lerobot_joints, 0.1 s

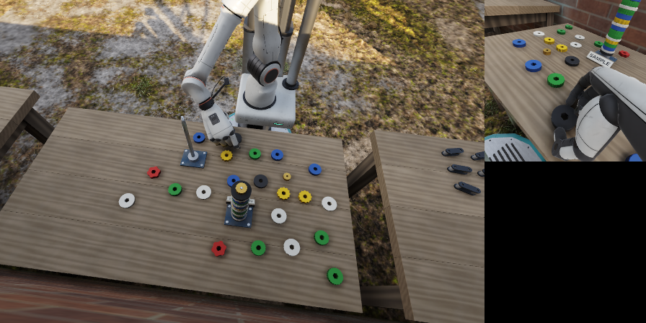R joints 53 1 142 29 73 -122, 330 -88 9, -17 38 -91, 91 41 0, 34, tips 22 28 161, 22 105 163, 9 62 105, -14 57 94, -30 56 85. Torso joints 357. Base. Camera 922 -24 853, -49 -2 -87, -11 99 4
{"j1.pos": 52.5, "j2.pos": 1.2, "j3.pos": 141.7, "j4.pos": 28.6, "j5.pos": 73.2, "j6.pos": -122.1, "grip.pos": 25, "thumb_x.pos": 22.0, "thumb_y.pos": 27.8, "thumb_z.pos": 160.8, "index_x.pos": 21.9, "index_y.pos": 104.6, "index_z.pos": 162.8, "middle_x.pos": 8.8, "middle_y.pos": 61.8, "middle_z.pos": 105.4, "ring_x.pos": -14.2, "ring_y.pos": 56.7, "ring_z.pos": 94.0, "little_x.pos": -30.4, "little_y.pos": 55.6, "little_z.pos": 84.7, "t1.pos": 357.5, "forward.pos": 0.0, "left.pos": 0.0, "turn_left.pos": 0.0}

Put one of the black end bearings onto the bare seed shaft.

{"j1.pos": 52.5, "j2.pos": 1.4, "j3.pos": 141.7, "j4.pos": 28.7, "j5.pos": 73.0, "j6.pos": -122.2, "grip.pos": 25, "thumb_x.pos": 22.1, "thumb_y.pos": 28.8, "thumb_z.pos": 160.8, "index_x.pos": 22.0, "index_y.pos": 105.1, "index_z.pos": 162.4, "middle_x.pos": 9.2, "middle_y.pos": 61.8, "middle_z.pos": 105.4, "ring_x.pos": -13.9, "ring_y.pos": 56.8, "ring_z.pos": 93.8, "little_x.pos": -29.8, "little_y.pos": 55.7, "little_z.pos": 84.6, "t1.pos": 357.5, "forward.pos": 0.0, "left.pos": -0.2, "turn_left.pos": 0.0}
